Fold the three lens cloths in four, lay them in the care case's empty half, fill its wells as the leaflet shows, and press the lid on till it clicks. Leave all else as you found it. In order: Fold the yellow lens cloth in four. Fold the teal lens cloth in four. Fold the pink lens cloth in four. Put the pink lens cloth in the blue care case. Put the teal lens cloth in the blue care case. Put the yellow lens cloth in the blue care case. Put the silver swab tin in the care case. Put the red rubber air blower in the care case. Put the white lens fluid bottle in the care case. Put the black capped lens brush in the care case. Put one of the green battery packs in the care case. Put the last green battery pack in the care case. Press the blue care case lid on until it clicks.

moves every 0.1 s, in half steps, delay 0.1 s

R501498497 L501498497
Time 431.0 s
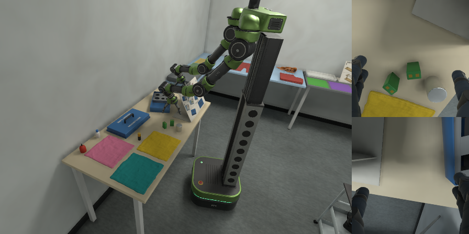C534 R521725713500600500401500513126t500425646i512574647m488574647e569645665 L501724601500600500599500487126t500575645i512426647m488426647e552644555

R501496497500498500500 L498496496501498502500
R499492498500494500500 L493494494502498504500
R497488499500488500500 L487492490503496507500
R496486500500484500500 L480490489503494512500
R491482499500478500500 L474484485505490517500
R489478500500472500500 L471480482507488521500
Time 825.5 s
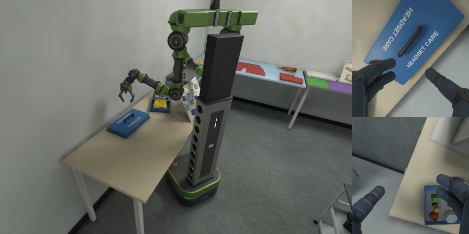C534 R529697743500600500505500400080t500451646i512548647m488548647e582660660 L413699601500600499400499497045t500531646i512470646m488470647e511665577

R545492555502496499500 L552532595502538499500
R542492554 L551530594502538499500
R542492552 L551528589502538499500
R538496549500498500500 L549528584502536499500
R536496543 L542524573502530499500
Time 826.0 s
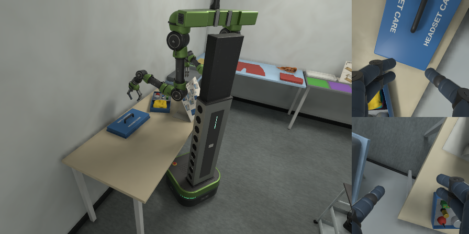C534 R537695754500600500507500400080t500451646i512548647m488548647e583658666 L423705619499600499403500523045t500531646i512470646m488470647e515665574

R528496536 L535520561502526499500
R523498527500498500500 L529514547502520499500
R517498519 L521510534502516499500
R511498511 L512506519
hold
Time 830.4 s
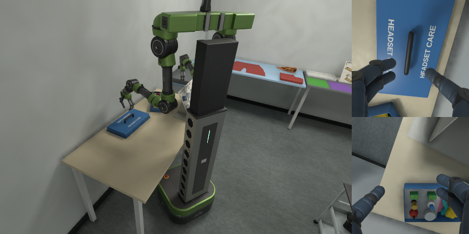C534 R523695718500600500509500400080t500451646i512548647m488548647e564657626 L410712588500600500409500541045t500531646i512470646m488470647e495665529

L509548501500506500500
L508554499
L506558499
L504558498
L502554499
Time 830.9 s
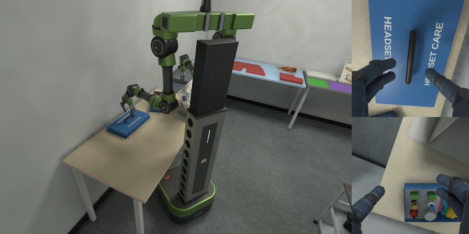C534 R523695718500600500509500400080t500451646i512548647m488548647e564657626 L412725589500600500410500543045t500531646i512470646m488470647e496665528

L502550499
L502540499
L501528497
L501514497
hold
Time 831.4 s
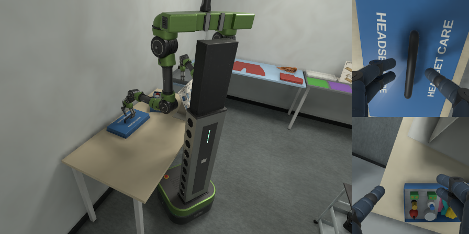C534 R523695718500600500509500400080t500451646i512548647m488548647e564657626 L412732589500600500410500543045t500531646i512470646m488470647e496665529

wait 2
Lt500495500i500505500m500506500
L502496499
Lt500495500i500505500m500506500
L502496499t500495500i500505500m500506500
L502496499t500495500i500505500m500506500
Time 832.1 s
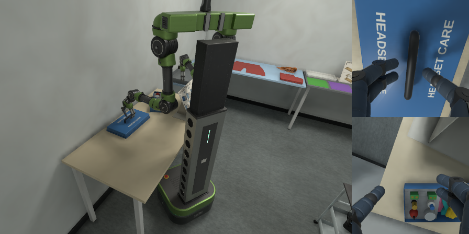C534 R523695718500600500509500400080t500451646i512548647m488548647e564657626 L412732589500600500410500543034t500526646i512475646m488476647e496665529

Lt500495500i500505500m500506500
Lt500495500i500505500m500506500
Lt500495500i500505500m500506500
Lt500495500i500505500m500506500
Lt500495500i500505500m500506500
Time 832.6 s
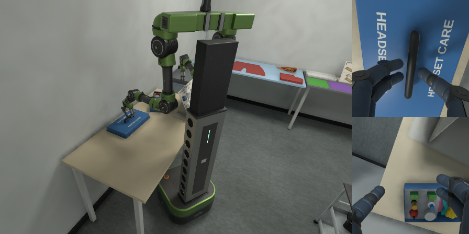C534 R523695718500600500509500400080t500451646i512548647m488548647e564657626 L412732589500600500410500543017t500518646i512483646m488485647e496665529

Lt500495500i500505500m500506500
Lt500495500i500505500m500501499
Lt500500499i500505500
L501500497t500498499i500501500m500503499
Lt500487495i500508497m500512496
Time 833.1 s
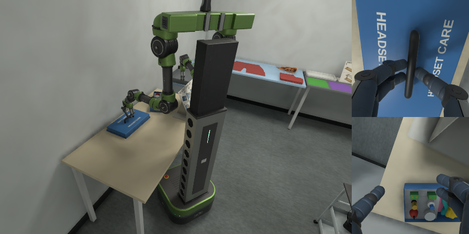C534 R523695718500600500509500400080t500451646i512548647m488548647e564657626 L412732589500600500410500543009t500514645i512488647m488488647e496665529

Lt500477489i500516492m500520492
Lt500470483i500522489m500525488
Li500522489
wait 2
L501490497
L502480499
L500464500
L502450499
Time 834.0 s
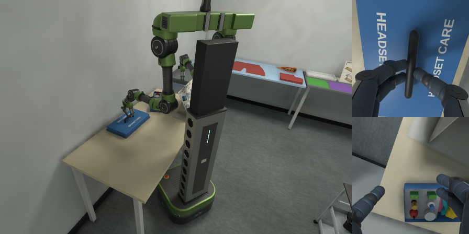C534 R523695718500600500509500400080t500451646i512548647m488548647e564657626 L412729589500600500410500543007t500512645i512489646m488489647e496665528

L503434503
L508424508
L512424519
L519428529502498499500
L525438539502496499500
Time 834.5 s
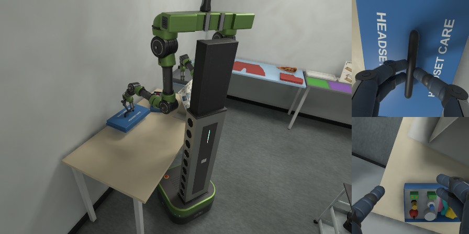C534 R523695718500600500509500400080t500451646i512548647m488548647e564657626 L414713592500600500410500543007t500512645i512489646m488489647e496665528

L531448548500494500500
L533462547500494500500
L532472545500494500500
L526482537
L518488527500496500500
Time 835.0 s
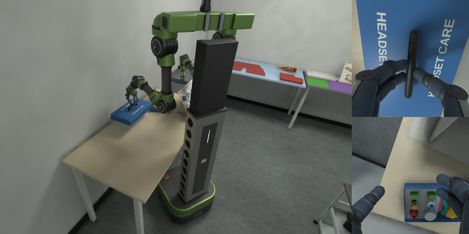C534 R523695718500600500509500400080t500451646i512548647m488548647e564657626 L420707602500600500408500539007t500512645i512489646m488489647e492665529

L511494515
hold
hold
Lt500473485i500522489
hold
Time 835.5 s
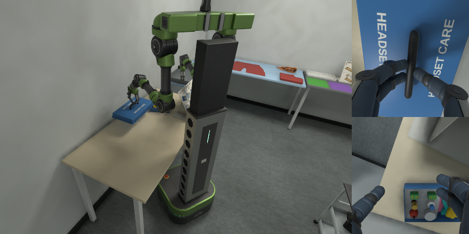C534 R523695718500600500509500400080t500451646i512548647m488548647e564657626 L421707604500600500408500538007t500512645i512489646m488489647e491665530

L502496499
L506496504
L512494512501498497500
L518494523501496497500
L523494534499494498500
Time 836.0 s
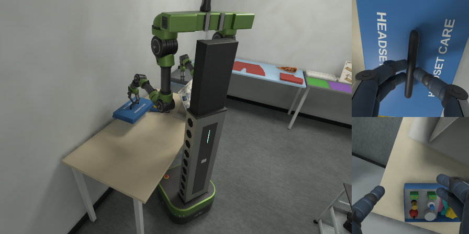C534 R523695718500600500509500400080t500451646i512548647m488548647e564657626 L423706606501600500407501537007t500512645i512489646m488489647e490665531

L530492544500494500500
L535492552499492498500
L543492560499492498500
L545492565499490498500
L548492567501490497500
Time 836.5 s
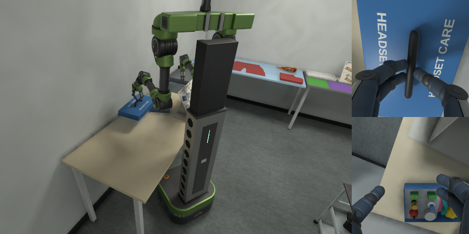C534 R523695718500600500509500400080t500451646i512548647m488548647e564657626 L431706619502600499405502531007t500512645i512489646m488489647e486665537

L546492567501490497500
L549492568501490497500
L549492568500490500500
L548494567500490500500
L548494567500490500500
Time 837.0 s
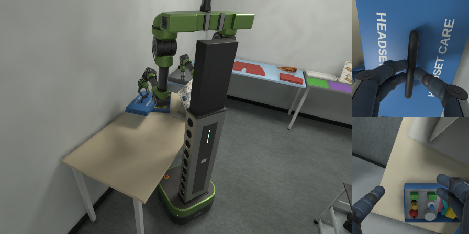C534 R523695718500600500509500400080t500451646i512548647m488548647e564657626 L441705634502600500403502523007t500512645i512489646m488489647e483665548

L548496567500490500500
L550496566500490500500i500523488m500525487
L552496565502490499500
L552496565502490499500
L552496565502490499500
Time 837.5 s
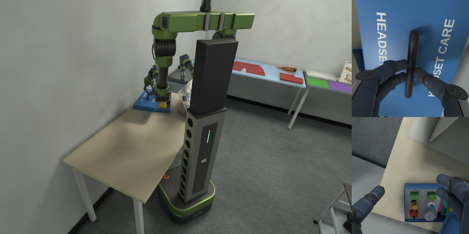C534 R523695718500600500509500400080t500451646i512548647m488548647e564657626 L451705648502600500401502517007t500512645i512489646m488489647e482662560

L552496565499490498500
L551496563500490500500
L549496564500490500500
L549498564500492500500
L550498566502492499500
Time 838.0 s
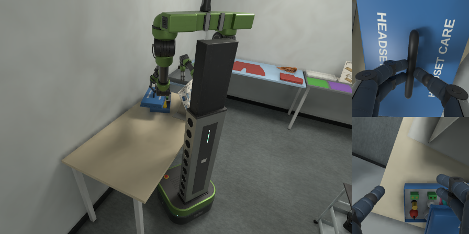C534 R523695718500600500509500400080t500451646i512548647m488548647e564657626 L462705663503600500400503509007t500512645i512489646m488489647e484657575

L546498567502492499500
L543500566502490499500
L537506562500492500500
L531516557500494500500
L521524545
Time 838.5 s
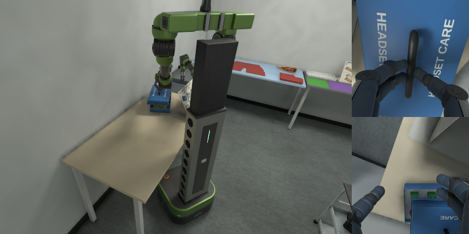C534 R523695718500600500509500400080t500451646i512548647m488548647e564657626 L472708679503600500400503503007t500512645i512489646m488489647e487648590

L515530530502496499500
L510528519
L505520513
L502510506
hold
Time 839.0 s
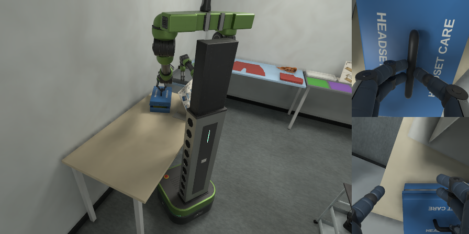C534 R523695718500600500509500400080t500451646i512548647m488548647e564657626 L474713683503600500400503501007t500512645i512489646m488489647e488643597

Lt500474486i500523487
hold
hold
hold
hold
hold
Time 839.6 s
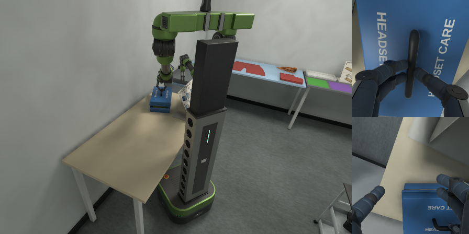C534 R523695718500600500509500400080t500451646i512548647m488548647e564657626 L474713683503600501400503501007t500513645i512489646m488489647e488643597

L498494496
hold
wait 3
L498500496
L497504497501500502500
L497506497
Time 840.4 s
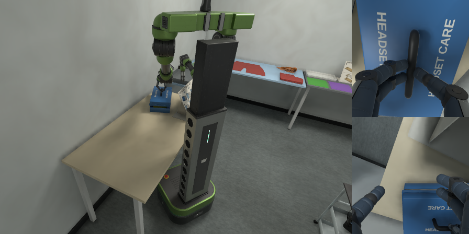C534 R523695718500600500509500400080t500451646i512548647m488548647e564657626 L473714683503600501400503501007t500513645i512489646m488489647e488643596

L499508498
L501508497
L501510497
L499508498
L498506496
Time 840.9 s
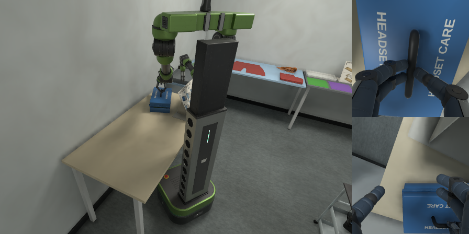C534 R523695718500600500509500400080t500451646i512548647m488548647e564657626 L473717683502600501400502501007t500513645i512489646m488489647e488642597

L498504496
L498502496
L499502498
L501502497
L501502497
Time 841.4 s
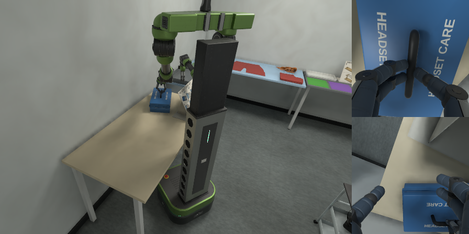C534 R523695718500600500509500400080t500451646i512548647m488548647e564657626 L473718683502600501400502501007t500513645i512489646m488489647e488642598

L500502496
hold
L498500496
L498502496
L498502496
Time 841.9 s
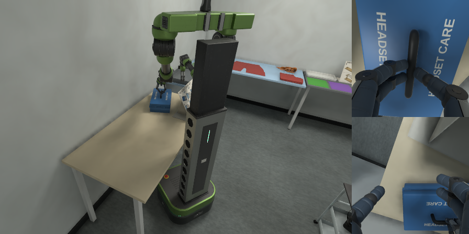C534 R523695718500600500509500400080t500451646i512548647m488548647e564657626 L473719683502600501400502501007t500513645i512489646m488489647e488642598

L500502496
L500502496
L501502497
hold
L499500498
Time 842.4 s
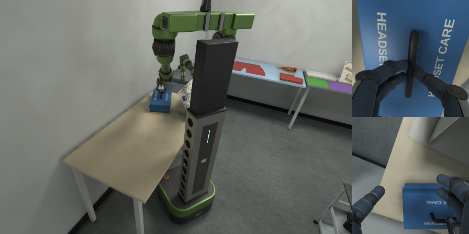C534 R523695718500600500509500400080t500451646i512548647m488548647e564657626 L473721683502600501400502501007t500513645i512489646m488489647e488641598

L499502498
L499504498
L499496498
hold
hold
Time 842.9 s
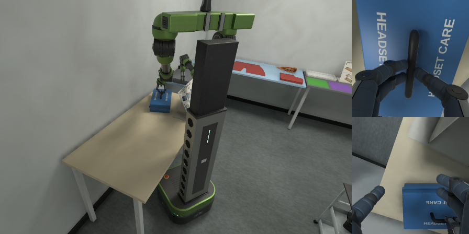C534 R523695718500600500509500400080t500451646i512548647m488548647e564657626 L473721683502600501400502501007t500513645i512489646m488489647e488641599

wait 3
L498500496
L500506496
L500510496
L500514496
L500518496
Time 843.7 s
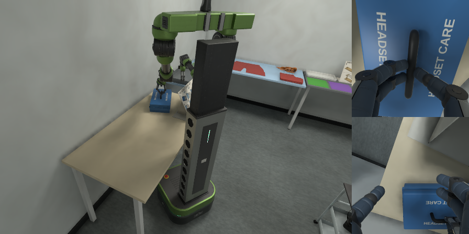C534 R523695718500600500509500400080t500451646i512548647m488548647e564657626 L473721683502600501400502501007t500513645i512489646m488489647e488641599

hold
L500518496
Lt500472484i500521490m500524488
L500520496
hold
hold
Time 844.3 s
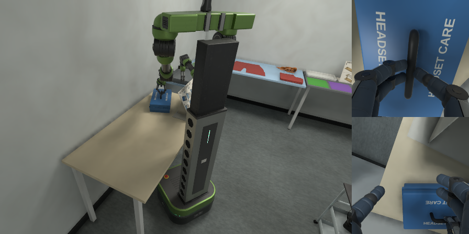C534 R523695718500600500509500400080t500451646i512548647m488548647e564657626 L473721683502600501400502501007t500512644i512488645m488488647e488640600

L500518496
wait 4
L500520496
L501524493
L501528493
hold
L501528491
L501528493
hold
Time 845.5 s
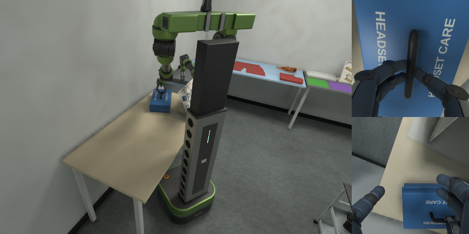C534 R523695718500600500509500400080t500451646i512548647m488548647e564657626 L473722683502600502400502501007t500512644i512488645m488488646e488640600

L501530493
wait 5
L501530493
hold
hold
L501526493
L501516493
L500508496
L500502496
L500500496
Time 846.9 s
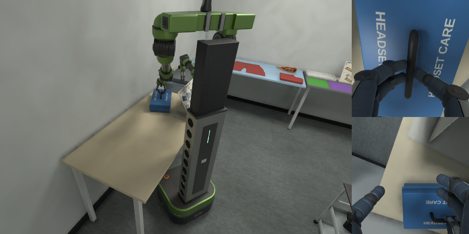C534 R523695718500600500508500400080t500451646i512548647m488548647e564657626 L473721683502600501400502502007t500512644i512488645m488488646e488641599

L500498496
L500496496
hold
L501496497
hold
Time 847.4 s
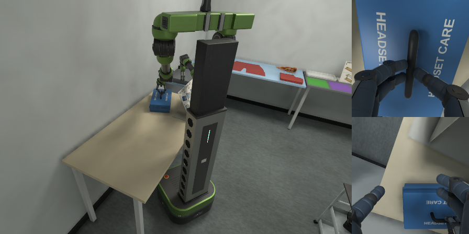C534 R523695718500600500508500400080t500451646i512548647m488548647e564657626 L473721683502600501400502501007t500512644i512489646m488488647e488641598

hold
hold
L500494496
hold
L500492496
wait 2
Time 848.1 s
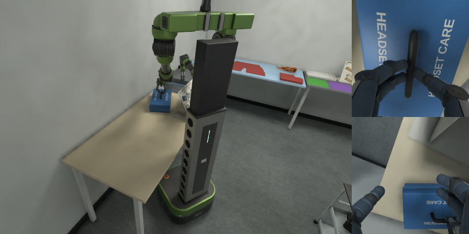C534 R523695718500600499508499400080t500451646i512548647m488548647e564657626 L473721683502600501400502501007t500512644i512489646m488488647e488642598

L500494496
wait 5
Lt500474485i500521490m500523488
L499498498t500487494i500510496m500512495
L499500498t500501500i500500501m500500501
Lt500502500i500499500m500498500
Lt500502500i500497500m500497500
Lt500503499i500496499m500497499
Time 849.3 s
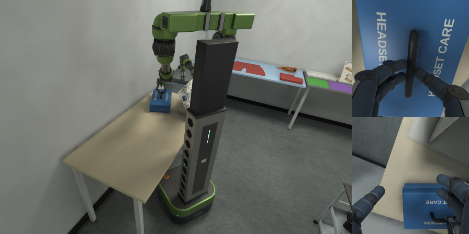C534 R523695718500600500509500400080t500451646i512548647m488548647e564657626 L473721683502600501400502502011t500515644i512487647m488486647e488641599

Lt500509500i500491499m500490499
L500498496t500518501i500483500m500483500
L500492496t500524501i500477501m500476500
L499486494t500520501i500479501m500479500
L500480496
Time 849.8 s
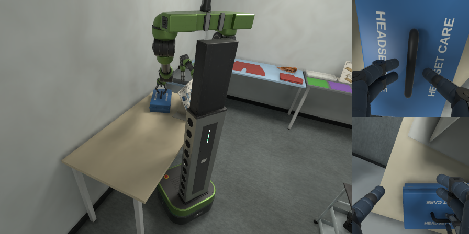C534 R523695718500600500509500400080t500451646i512548647m488548647e564657626 L473720683502600501400502501052t500536645i512467647m488466647e488642598

L498468496
L498456496m500498500
L499444498
L500434496
L499424492
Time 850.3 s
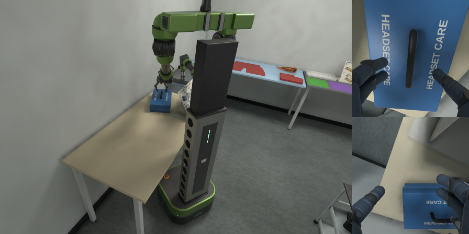C534 R523695718500600500509500400080t500451646i512548647m488548647e564657626 L473712683502600501400502501069t500543646i512457647m488457647e488644596

L498418486499500503500
L496418476499502503500
L494422466497504503500
L489430453499506503500
L485436444499506503500
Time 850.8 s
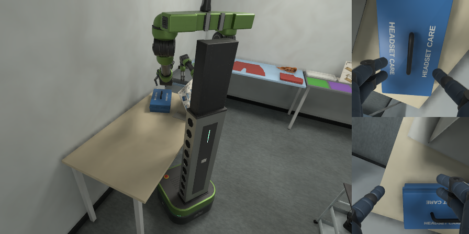C534 R523695718500600500509500400080t500451646i512548647m488548647e564657626 L472694678500600500400500503069t500543646i512457647m488457647e488648591

L482446432
L480454428498504501500
L479464426498506501500
L478474429
L481482436500504500500
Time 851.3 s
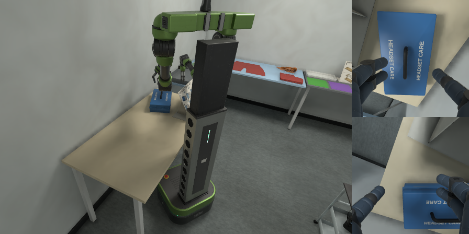C534 R523695718500600500509500400080t500451646i512548647m488548647e564657626 L468684665500600500400500507069t500543646i512457647m488457647e487655579

L484488446500504500500
L486492458
L490496467
hold
L498498490
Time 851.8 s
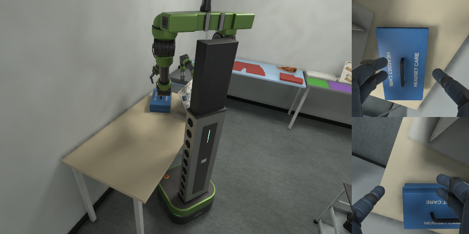C534 R523695718500600500509500400080t500451646i512548647m488548647e564657626 L465683655500600500400500509069t500543646i512457647m488457647e486658572

hold
hold
hold
hold
hold
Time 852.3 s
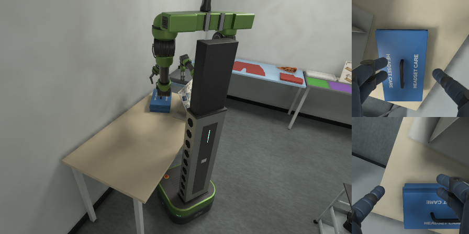C534 R523695718500600500509500400080t500451646i512548647m488548647e564657626 L465682654500600500400500509069t500543646i512457647m488457647e486658572

hold
hold
hold
hold
hold
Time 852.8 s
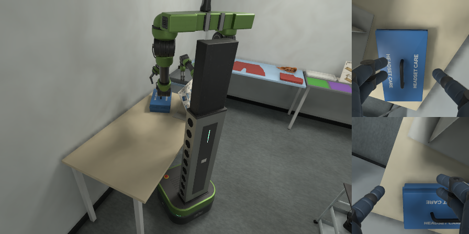C534 R523695718500600500509500400080t500451646i512548647m488548647e564657626 L465682654500600500400500509069t500543646i512457647m488457647e486658572

done
